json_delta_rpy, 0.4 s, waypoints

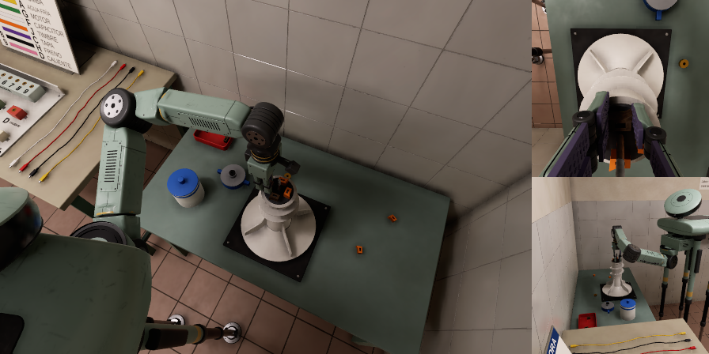R 496 -304 316, 0 0 -100, 95 -31 0, 23. Base. Camera 134 -370 1029, 47 9 -88, 13 -99 -3

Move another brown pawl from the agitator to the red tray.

{"arm": {"position": {"x": 22.9, "y": 18.1, "z": 20.0}, "rotation": {"roll": 0.1, "pitch": 0.0, "yaw": -0.1}, "grip": 0.12}, "base": {"forward": -0.1, "left": 0.0, "turn_left": 0.0}}
